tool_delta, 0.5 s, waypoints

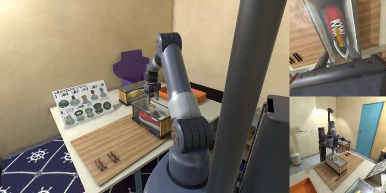R 38 473 970, 0 100 0, 78 0 63, 63. Base. Camera 1480, -2 41 91, 100 4 0

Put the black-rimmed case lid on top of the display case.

R430464453500500500546 B500500500
